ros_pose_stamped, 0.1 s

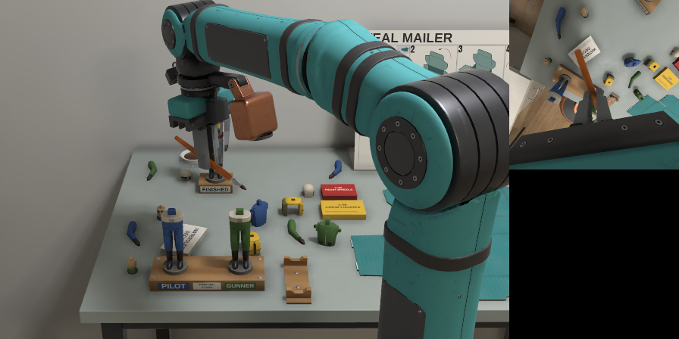R 574 -98 181, -10 -1 -99, 16 -99 0, 10. Base. Camera -282 534 718, 67 -58 -46, -65 -76 0
pose: {position: {x: 0.5744, y: -0.0982, z: 0.1809}, orientation: {x: 0.996, y: 0.078, z: -0.050, w: 0.002}}
gripper: {position: 0.0095}
base: {forward: 0.0000, left: 0.0000, turn_left: 0.000}

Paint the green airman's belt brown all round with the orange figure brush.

pose: {position: {x: 0.5643, y: -0.0942, z: 0.1528}, orientation: {x: 0.997, y: 0.056, z: -0.057, w: 0.002}}
gripper: {position: 0.0000}
base: {forward: -0.0001, left: 0.0000, turn_left: 0.000}
